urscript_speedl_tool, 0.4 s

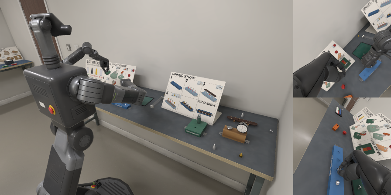R -256 654 1237, 0 100 0, -52 0 85, 0, tips 15 39 125, 17 54 126, 6 43 69, -10 41 62, -21 40 56. L -356 393 1286, 0 100 0, -77 0 -63, 0, tips 15 -42 124, 17 -53 126, 6 -44 69, -10 -40 61, -22 -40 56. Base. Camera 699, -3 45 89, 100 7 0

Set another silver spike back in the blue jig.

speedl(in_tool([0.000, 0.000, 0.018, 0.00, 0.00, 0.03]), a=5) # right
rq_move(254) # right
set_thumb([0.000, 0.000, 0.000]) # right
set_index([0.000, 0.000, 0.000]) # right
set_middle([0.000, 0.000, 0.000]) # right
set_ring([0.000, 0.000, 0.000]) # right
set_little([0.000, 0.000, 0.000]) # right
speedl(in_tool([0.000, 0.000, 0.000, 0.00, 0.00, 0.00]), a=5) # left
rq_move(255) # left
set_thumb([0.000, 0.000, 0.000]) # left
set_index([0.000, 0.000, 0.000]) # left
set_middle([0.000, 0.000, 0.000]) # left
set_ring([0.000, 0.000, 0.000]) # left
set_little([0.000, 0.000, 0.000]) # left
set_base([0.000, 0.000, 0.000])
